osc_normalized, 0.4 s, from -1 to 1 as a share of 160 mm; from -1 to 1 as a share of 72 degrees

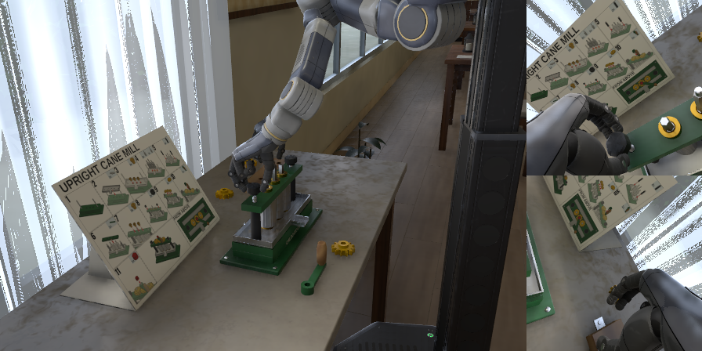R 447 -144 132, 0 0 -100, 91 42 0, 42, tips 15 18 124, 24 75 125, 7 75 125, -10 41 66, -21 39 59. L 430 212 192, 0 0 -100, -98 18 0, 26, tips 15 -26 124, 24 -67 125, 6 -67 125, -10 -43 56, -22 -42 51. Base. Camera 241 1200 622, 15 -91 -37, -99 -15 -3

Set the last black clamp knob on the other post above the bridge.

[0.000, 0.000, 0.000, 0.000, 0.000, 0.000, 0.12, 0.000, 0.000, 0.000, 0.000, 0.000, 0.000, 0.000, 0.000, 0.000, 0.000, 0.000, 0.000, 0.000, 0.000, 0.000, -0.008, -0.018, -0.075, -0.005, 0.002, 0.000, 0.77, 0.000, 0.000, 0.000, 0.000, 0.000, 0.000, 0.000, 0.000, 0.000, 0.000, 0.000, 0.000, 0.000, 0.000, 0.000, 0.000, 0.000, 0.000]
